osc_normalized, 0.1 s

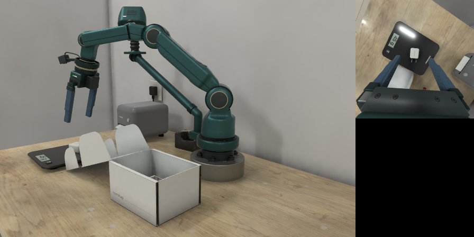R 237 -355 134, 11 -25 -96, -91 -42 0, 80. Camera 592 525 318, -64 -74 -21, -76 65 0

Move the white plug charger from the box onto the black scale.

done
